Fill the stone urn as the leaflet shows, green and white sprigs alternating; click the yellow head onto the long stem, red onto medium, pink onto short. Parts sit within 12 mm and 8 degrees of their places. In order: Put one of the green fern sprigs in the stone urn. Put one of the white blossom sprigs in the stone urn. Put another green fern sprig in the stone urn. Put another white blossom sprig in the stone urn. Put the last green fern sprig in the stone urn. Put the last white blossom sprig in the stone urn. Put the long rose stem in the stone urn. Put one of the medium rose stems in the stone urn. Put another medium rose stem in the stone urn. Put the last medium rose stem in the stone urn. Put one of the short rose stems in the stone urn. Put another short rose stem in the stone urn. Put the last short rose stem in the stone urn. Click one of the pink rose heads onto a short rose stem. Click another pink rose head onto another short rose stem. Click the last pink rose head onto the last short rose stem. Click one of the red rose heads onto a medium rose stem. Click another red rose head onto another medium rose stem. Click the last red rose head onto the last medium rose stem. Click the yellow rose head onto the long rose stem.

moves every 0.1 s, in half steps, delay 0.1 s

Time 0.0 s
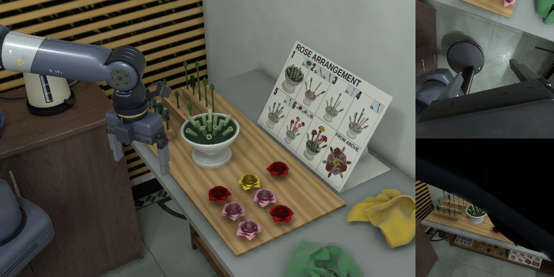C535 R458678477500600500588500453110e377597486

hold
B503501496
B510503486
B520507473
B529510459
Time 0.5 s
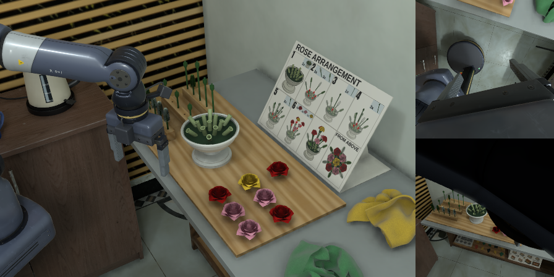C535 R459678477500600501587501450110e378597487

B537512449
R501500503 B544513440
B549514433
B552515428
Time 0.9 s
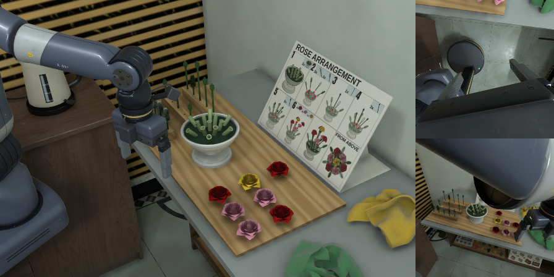C535 R462678477500600501577501436110e383597499

B553515427
B552515428
B549514432
B544513439
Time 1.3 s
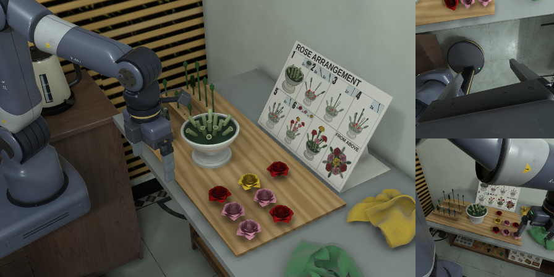C535 R465678476500600501561501421110e393597515

B536511450
B528509461
B519506473
B509503487
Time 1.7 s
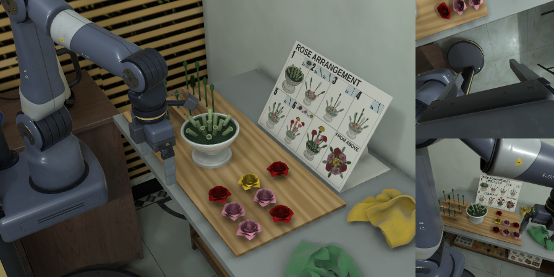C535 R468678474500600501549501413110e403597524

hold
hold
hold
hold
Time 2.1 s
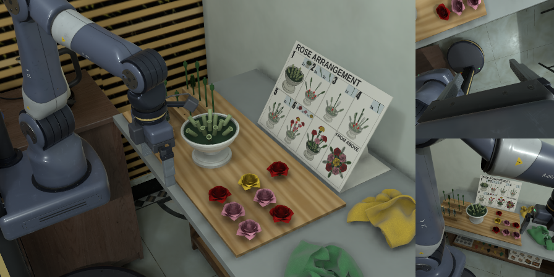C535 R468678474500600501548501412110e404597525

R496498528500500500460
R490498555500500500460
R484506583500500500460
R481516601500500500460
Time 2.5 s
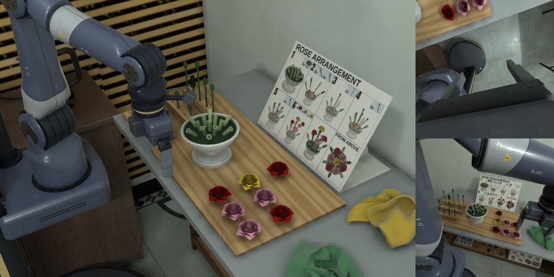C535 R466678482500600500548500412094e402596528

R480520607502496500460
R482522607502490498460
R482524607504484498463
R482524607504480496500
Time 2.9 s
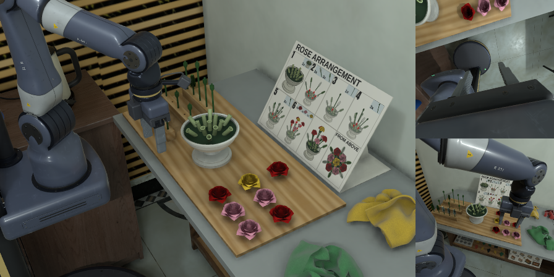C535 R462683505501600501553500415058e391595537

R482524607506478496500
R482524609506476496500
R482526609506474496500
R482526609506472496500
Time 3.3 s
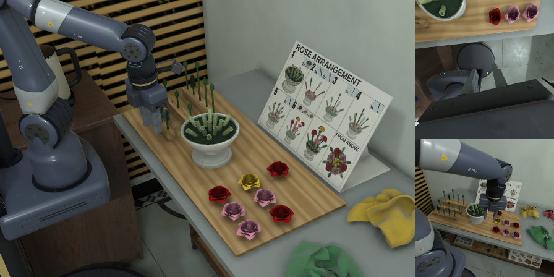C535 R458688529503600504566501425035e381595539

R482526609508470497500
R484524609508470497500
R484524607508470497500
R482526609508470497500
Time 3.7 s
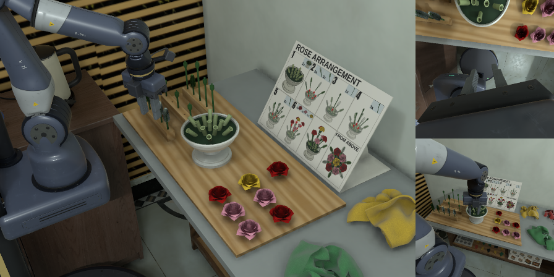C535 R454694553504600509581502442035e378595537

R482526611508470497500
R482524611506470496500
R484524609506472496500
R484524609508472497500
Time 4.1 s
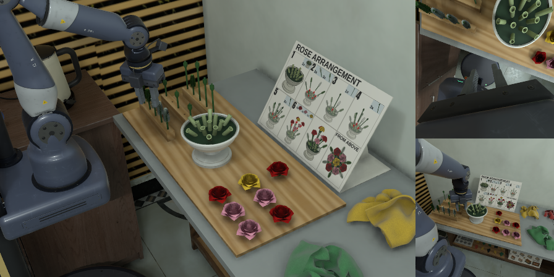C535 R449700577504599513592502461035e383595535

R482524609508474497500
R482524609506476498500
R482526611506478498500
R482526609506480498500
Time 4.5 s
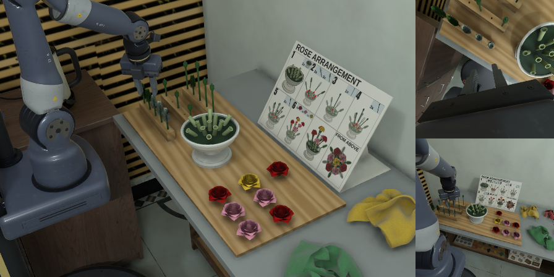C535 R445705600503598517598501479035e394595542

R482526607504486498500
R482526607504492498500
R482528607
R485528599
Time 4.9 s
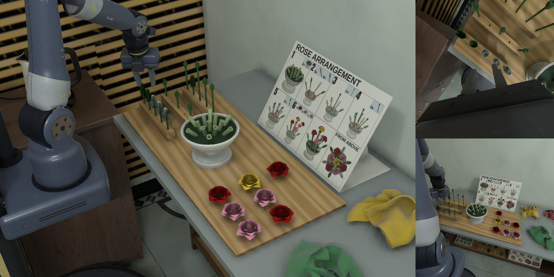C535 R441711624503598520599500488035e402598557

R486526581
R492524558
R495522534
R499520514
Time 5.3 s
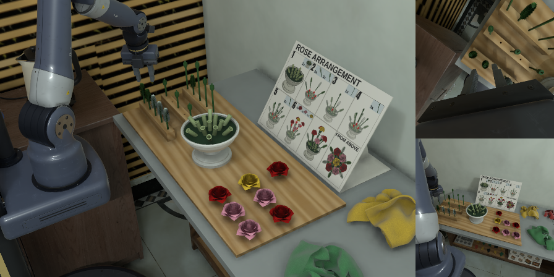C535 R438717639503598520599500488035e407603571

R500516504
R500510500
hold
hold
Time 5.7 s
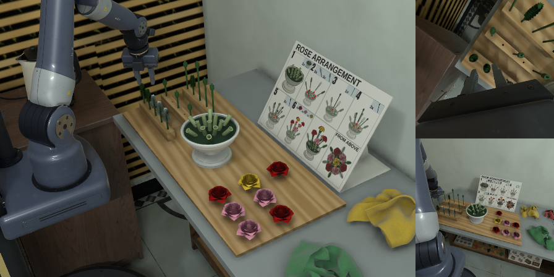C535 R438720641503598520599500488035e408604574

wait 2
R500500496
R502498496
R502498496
hold
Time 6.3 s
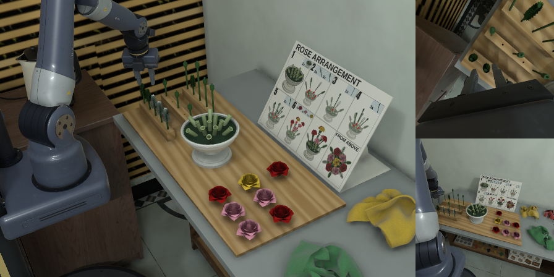C535 R438720641503598520599500488035e408604574

hold
R500518494
R503538490
R503548492
R500548496
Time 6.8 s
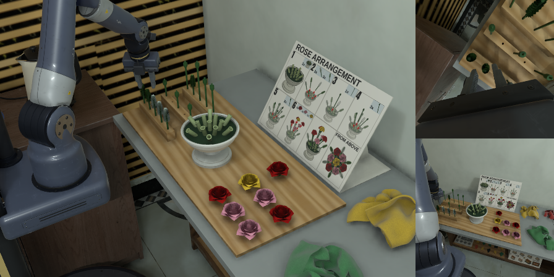C535 R438725640502598520599500488035e409606576

R500538498
R500522498500500500466
R500510498
R500504498
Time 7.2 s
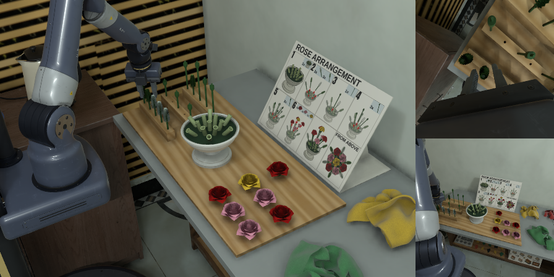C535 R439733639502598520599500488032e412609581

hold
R500500498
hold
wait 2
R500472498
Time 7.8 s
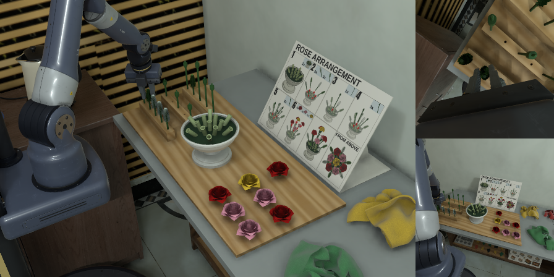C535 R438734639502598520599500488021e412609581

R500442498
R502424498500502500500
R504418498500504502500
R516410497501510508500
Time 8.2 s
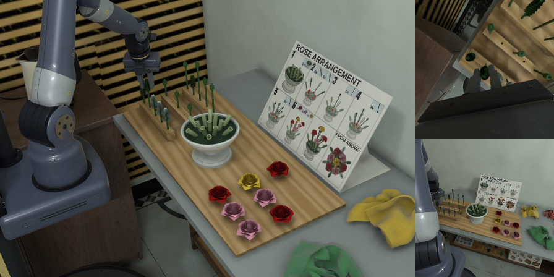C535 R439721639502598520599500487021e409605575

R532406496501516514500
R545414485501522518500
R556422472501524520500
R565436459503526520500
